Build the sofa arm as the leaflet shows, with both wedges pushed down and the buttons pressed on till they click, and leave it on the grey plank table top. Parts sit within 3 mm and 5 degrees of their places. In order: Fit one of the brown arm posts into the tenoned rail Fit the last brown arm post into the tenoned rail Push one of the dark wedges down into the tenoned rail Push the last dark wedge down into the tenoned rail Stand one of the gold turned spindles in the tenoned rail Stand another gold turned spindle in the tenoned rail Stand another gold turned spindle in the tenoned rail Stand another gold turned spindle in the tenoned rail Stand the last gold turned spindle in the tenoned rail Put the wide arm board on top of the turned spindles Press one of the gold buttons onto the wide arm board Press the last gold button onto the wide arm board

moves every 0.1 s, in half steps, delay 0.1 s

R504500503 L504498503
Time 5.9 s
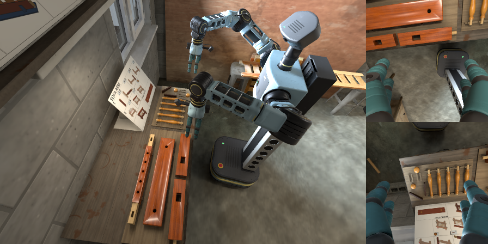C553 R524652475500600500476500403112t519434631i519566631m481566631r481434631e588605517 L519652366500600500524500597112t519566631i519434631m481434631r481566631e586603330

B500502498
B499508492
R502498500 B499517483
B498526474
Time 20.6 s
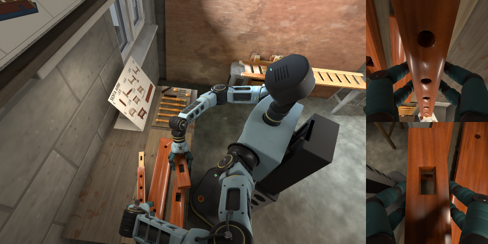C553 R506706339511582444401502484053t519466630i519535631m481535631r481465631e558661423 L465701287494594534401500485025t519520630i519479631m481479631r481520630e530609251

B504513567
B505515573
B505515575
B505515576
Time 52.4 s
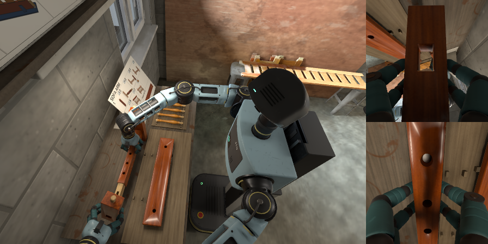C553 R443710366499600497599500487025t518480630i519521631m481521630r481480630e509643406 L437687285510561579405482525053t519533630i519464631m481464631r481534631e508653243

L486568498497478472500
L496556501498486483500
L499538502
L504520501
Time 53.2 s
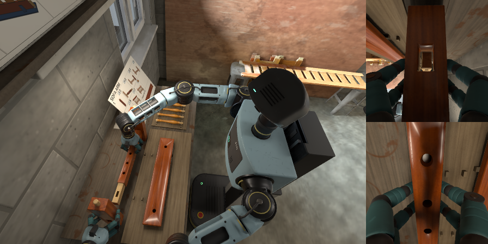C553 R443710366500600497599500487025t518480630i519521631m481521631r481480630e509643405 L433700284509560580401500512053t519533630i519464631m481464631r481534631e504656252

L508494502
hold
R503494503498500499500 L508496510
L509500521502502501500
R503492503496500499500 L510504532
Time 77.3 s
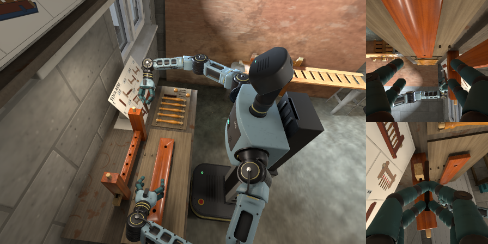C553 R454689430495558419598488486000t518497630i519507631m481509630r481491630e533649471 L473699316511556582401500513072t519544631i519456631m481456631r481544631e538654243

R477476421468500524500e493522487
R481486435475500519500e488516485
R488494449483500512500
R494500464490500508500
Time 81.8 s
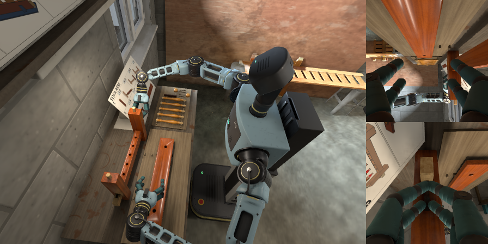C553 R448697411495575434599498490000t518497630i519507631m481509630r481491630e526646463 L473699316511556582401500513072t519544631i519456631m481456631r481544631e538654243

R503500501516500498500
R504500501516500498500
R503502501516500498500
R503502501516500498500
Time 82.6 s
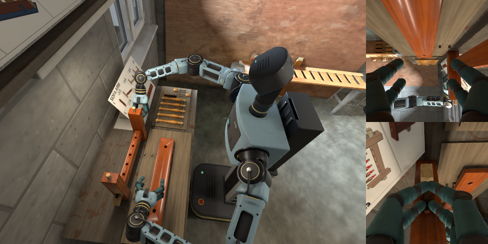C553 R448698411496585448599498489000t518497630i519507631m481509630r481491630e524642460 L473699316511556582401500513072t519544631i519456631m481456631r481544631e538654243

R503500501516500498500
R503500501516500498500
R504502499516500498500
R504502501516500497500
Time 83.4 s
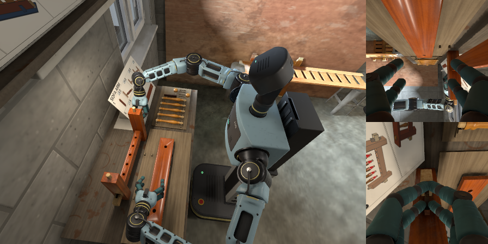C553 R448699411498593463599497489000t518497630i519507631m481509630r481491630e521639456 L473699316511556582401500513072t519544631i519456631m481456631r481544631e538654243

R502504499515500499500
R502504499515500499500
R502506499516500498500
R504506499516500497500
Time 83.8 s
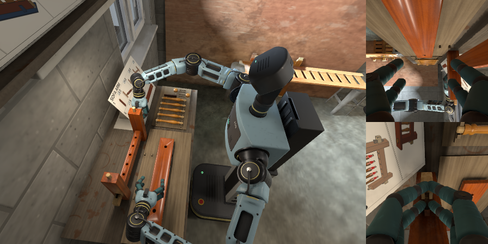C553 R448700411499595469599498489000t518497630i519507631m481509630r481491630e521638455 L473699316511556582401500513072t519544631i519456631m481456631r481544631e538654243

R504506499516500497500
R502506499516500498500
R501508497516500498500
R503506497515500499500
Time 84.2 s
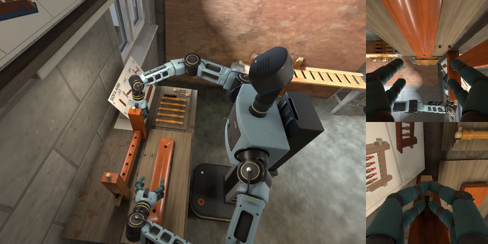C553 R448701411500598479599497488000t518497630i519507631m481509630r481491630e519636451 L473699316511556582401500513072t519544631i519456631m481456631r481544631e538654243

R504504499510500499500
hold
R502502499
hold
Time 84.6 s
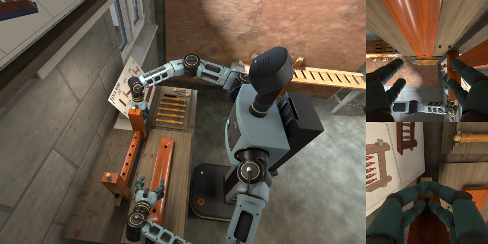C553 R448702411501599483599497488000t518497630i519507631m481509630r481491630e518636449 L473699316511556582401500513072t519544631i519456631m481456631r481544631e538654243

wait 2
Rt500516490i500474483m500474484r500526484
Rt500504496i500488492m500487493r500513493
Rt500490500i500504499m500502499r500498499
Rt500486502i500511501m500508501r500492501
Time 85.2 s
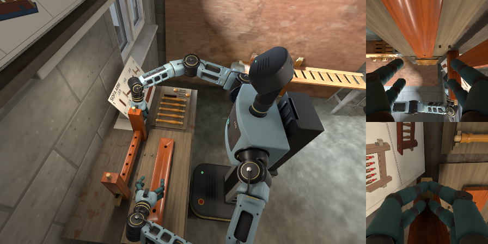C553 R448702411501599483599497488000t518496630i519507630m481510630r481490630e518636449 L473699316511556582401500513072t519544631i519456631m481456631r481544631e538654243

Rt500488502m500508501r500491501
Rm500507501
Rm500503500r500497500
hold
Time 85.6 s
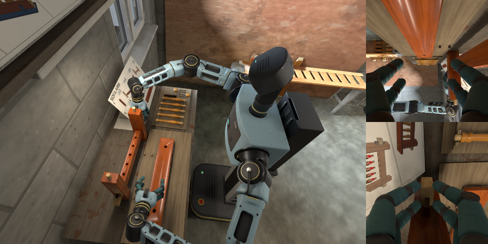C553 R448702411501599483599497488018t518482631i519517631m481518631r481482631e518636449 L473699316511556582401500513072t519544631i519456631m481456631r481544631e538654243

R503494509m500499500r500501500
R502484523
R506474542501496502500
R516468562502488506500
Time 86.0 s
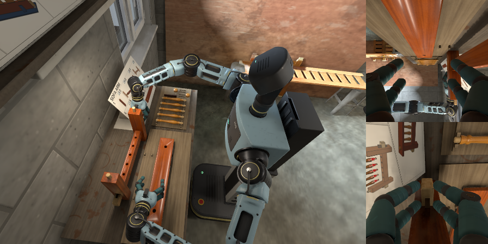C553 R448700414501599483599497488019t518482631i519517631m481517631r481482631e519635450 L473699316511556582401500513072t519544631i519456631m481456631r481544631e538654243

R536474578504474511500
R565486587507460519500e569474599
R591504589508450523500
R608514585511446524500
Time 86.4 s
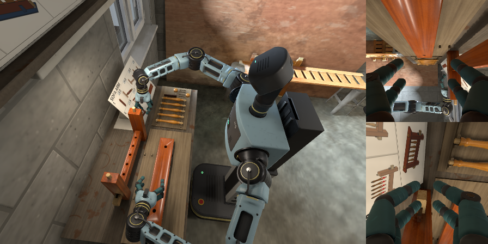C553 R455698427495599486600506507019t518482631i519517631m481517631r481483631e528631465 L473699316511556582401500513072t519544631i519456631m481456631r481544631e538654243

R617522580512446521500
R620526575513448519500
R621530572513450519500
R621532572515450518500
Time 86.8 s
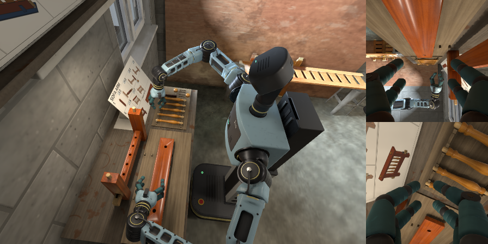C553 R473702440486599491592517535019t518482631i519517631m481517631r481483631e547633481 L473699316511556582401500513072t519544631i519456631m481456631r481544631e538654243

R622532569515450518500
R622532569517448517500
R621534568519448517500
R621534568521448516500
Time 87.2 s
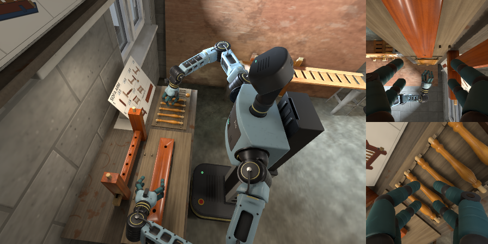C553 R492707451477597494576522561019t518482631i519517631m481517631r481483631e572640490 L473699316511556582401500513072t519544631i519456631m481456631r481544631e538654244

R621534568522450515500
R621534568522452515500e677562472
R620536570524452515500e680554451
R619538568524452515500
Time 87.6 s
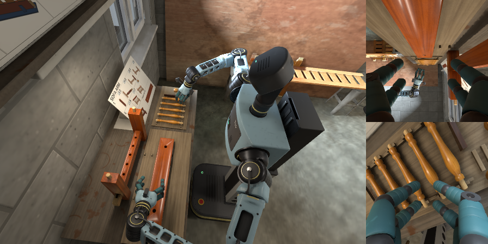C553 R509711461470595497557520579019t518482631i519517631m481517631r481483631e593647489 L473699316511556582401500513072t519544631i519456631m481456631r481544631e538654244

R619540566526450514500
R616542565529450515500
R606538560531452515500
R590532551532454512500e584448432
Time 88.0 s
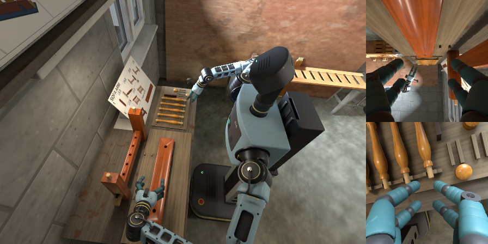C553 R529719473460592502528511595019t518482631i519518631m481517631r481483631e625651473 L473699316511556582401500513072t519544631i519456631m481456631r481544631e538654244

R566510538527462510500e551432457
R540482522e527434476 Le500502500
R517460511e516452484
R506456504e511474488
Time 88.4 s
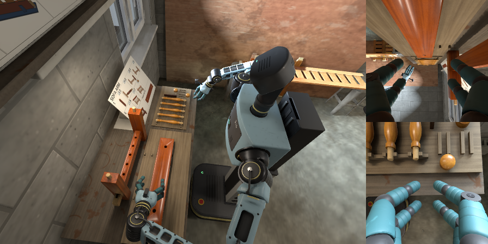C553 R537718478456589505512500599019t518482631i519518631m481517631r481483631e632641467 L473699316511556582401500513072t519544631i519456631m481456631r481544631e538655244

R503464501e507486491
Re504494494
hold
hold
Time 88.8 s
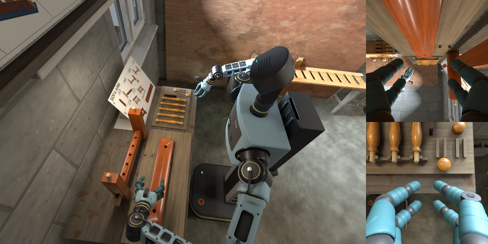C553 R537714478456590505512500599019t518482631i519518631m481517631r481483631e633639466 L473699316511556582401500513072t519544631i519456631m481456631r481544631e538655244

hold
hold
B500498500
B500491500
B500482500
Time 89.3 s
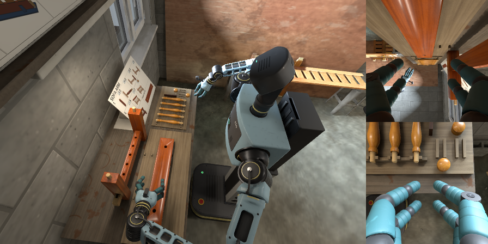C553 R537713479456590505512500599019t518482631i519518631m481517631r481483631e633639468 L473699317511556582401500513072t519544631i519456631m481456631r481544631e538655245

B500472500
B500463500
B500455500
B501448500
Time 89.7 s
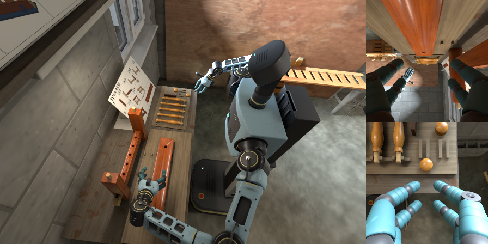C553 R539713491456590505512500599019t518482631i519518631m481517631r481483631e634639477 L475699329511556582401500513072t519544631i519456631m481456631r481544631e539655255

B501442500
B500437499
B500433499
R503500501 B500431500
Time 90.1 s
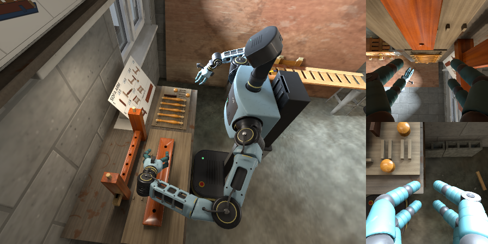C553 R542713520456590505512500599019t518482631i519518631m481517631r481483631e638639508 L478699358511556582401500513072t519544631i519456631m481456631r481544631e542655286

B501431500
B501432500
B500435500
B500438500
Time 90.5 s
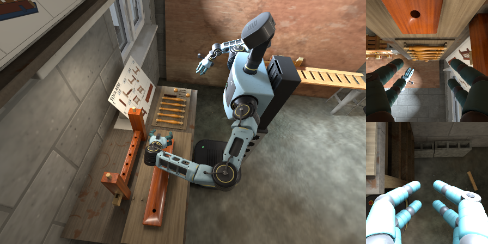C553 R545714549456590505512500599019t518482631i519518631m481517631r481483631e641639537 L481699387511556582401500513072t519544631i519456631m481456631r481544631e545655315

B500443499
B500449499
B500457500
B501465500
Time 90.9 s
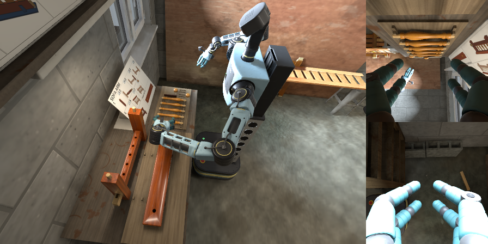C553 R547714569456589505512500599019t518482631i519518631m481517631r481483631e643639554 L483699408511556582401500514072t519544631i519456631m481456631r481544631e547655332

B500474500
B500484500
hold
hold
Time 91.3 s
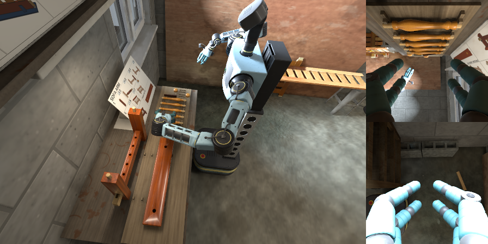C553 R548714579456589505512500599019t518482631i519518631m481517631r481483631e645639566 L485699417511556582401500514072t519544631i519456631m481456631r481544631e549655344

hold
hold
hold
hold
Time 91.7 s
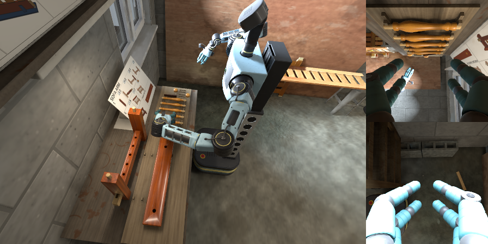C553 R548713578456590505512500599019t518482631i519518631m481517631r481483631e644639566 L484699416511556582401500514072t519544631i519456631m481456631r481544631e548655344

hold
hold
L499502504496502508500t500495500i500506500m500506500r500494500
L500506513491506518500t500489500i500512500m500512500r500488500
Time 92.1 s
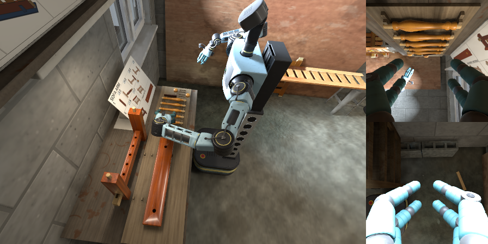C553 R548713578456589505512500599019t518482631i519518631m481517631r481483631e644639566 L484699416511556582401499514070t519543631i519457631m481456631r481543631e548655344

L499512526485512531500t500489500i500512500m500512500r500488500
L500518540481516541500t500488500i500512500m500512500r500488500
L502524561473520550500t500488500i500512500m500512500r500488500
L505530579469526556500t500487500i500512500m500512500r500488500
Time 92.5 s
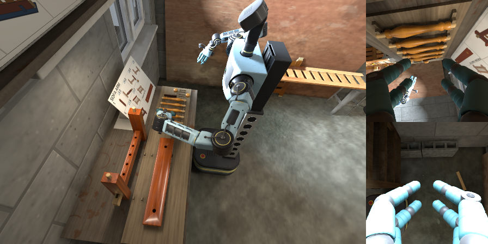C553 R548714578456589505512500599019t518482631i519518631m481517631r481483631e644639566 L484702421506564577403485521045t519530632i519469631m481469631r481531631e548655344

L510532594464530560500t500496499i500505499m500504499r500495499
L512530604462534560500t500489496i500517495m500517495r500483495
L514528612459536559500t500496499i500505499m500504499r500495499
L516524615458538555500t500488497i500516495m500516495r500484495
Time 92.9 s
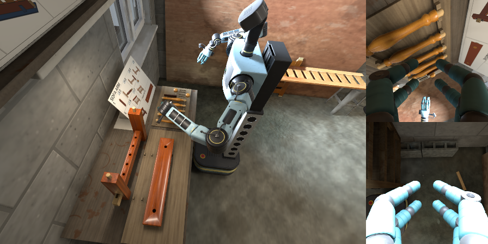C553 R548714578456590505512500599019t518482631i519518631m481517631r481483631e644639566 L485708437494580560420461545016t519517629i519484629m481484629r481516629e541658349

L517522613456540554500t500504502i500497502m500496502r500503502
L517520608454540550500t500504501i500495502m500496502r500505502
L517516600451542547500t500506502m500493503
L516512594450542543500e417500612
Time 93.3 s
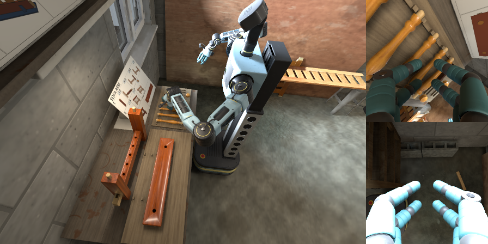C553 R548714578456590505512500599019t518482631i519518631m481517631r481483631e644639566 L487712455482589541446456572020t519519630i519482630m481482630r481518630e528662362

L517508596446544540500
L521506601445546536500
L523504602443546531500
L525504599442546527500
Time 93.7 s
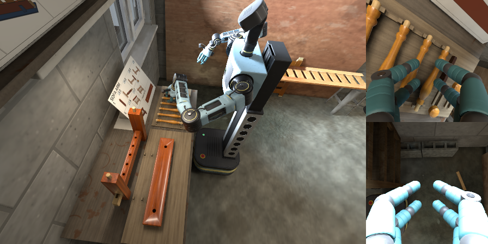C553 R548714578456590505512500599019t518482631i519518631m481517631r481483631e644639566 L489714468472594522471470591023t519520631i519481631m481481631r481519631e518661378

L526502591440546523500
L524500580442544521500
L521500565447540517500
L516500550452536513500
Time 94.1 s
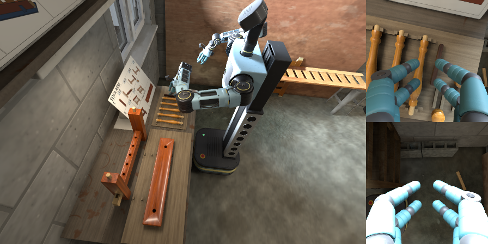C553 R548714578456590505512500599019t518482631i519518631m481517631r481483631e645639566 L492715483463593499497500600023t519520631i519481631m481481631r481519631e511657404

L512504534458530508500
L510506522463526505500
L506508511472520504500
L504510505480514503500
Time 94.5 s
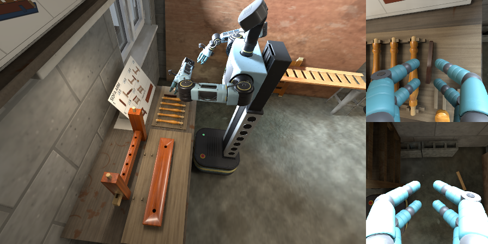C553 R548714578456590505512500599019t518482631i519518631m481517631r481483631e645639566 L494716488457589483515526596023t519520631i519481631m481481631r481519631e513654422

L504508501488508502500
hold
hold
L501500497
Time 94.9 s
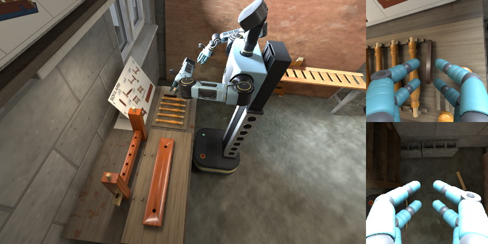C553 R548714578456589505512500599019t518482631i519518631m481517631r481483631e645639566 L494717489456587479518531593023t519520631i519481631m481481631r481519631e514654425

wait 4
L501500496
hold
L502500495
hold
hold
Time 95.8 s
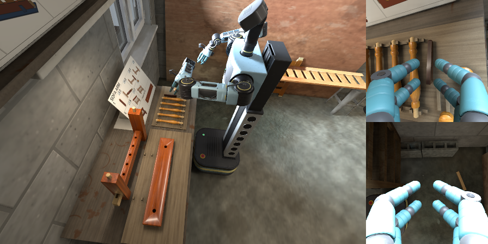C553 R548714578456589505512500599019t518482631i519518631m481517631r481483631e645639566 L494717488456587479518531593023t519520631i519481631m481481631r481519631e513654424

hold
L502510499
L502520499499498498500
L502532499
L502534499
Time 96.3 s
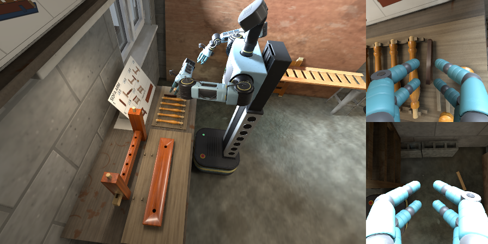C553 R548714578456589505512500599019t518482631i519518631m481517631r481483631e645639566 L494719488457588479517531593023t519520631i519481631m481481631r481519631e514655425

L504532499
L504526499
L502516499
hold
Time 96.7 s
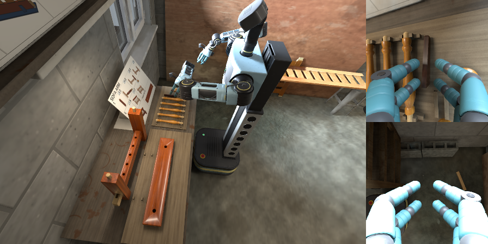C553 R548714578456589505512500599019t518482631i519518631m481517631r481483631e645639566 L494724488457588478517531593023t519520631i519481631m481481631r481519631e515657426

L501502497
hold
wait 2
Lt500495500i500504500m500504500r500496500
hold
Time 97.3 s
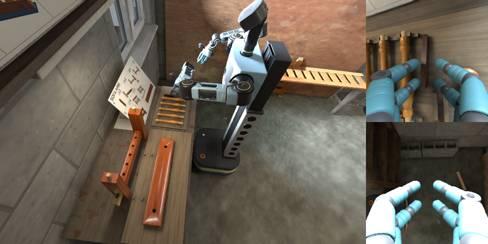C553 R548714578456589505512500599019t518482631i519518631m481517631r481483631e645639566 L494725488457588479517531594021t519519631i519481631m481481631r481519631e515657426

Lt500495500i500504500m500504500r500496500
Lt500495500i500504500m500504500r500496500
Lt500495500i500504500m500504500r500496500
Lt500495500i500504500m500504500r500496500
